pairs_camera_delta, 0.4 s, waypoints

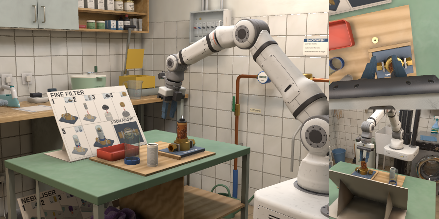R 14 23 1712, -16 93 33, 75 -10 66, 34. Camera 441, 0 -99 -15

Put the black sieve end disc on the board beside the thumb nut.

position x=+57 y=-25 z=-20 rotation rx=+5.1 ry=+1.9 rz=+4.5
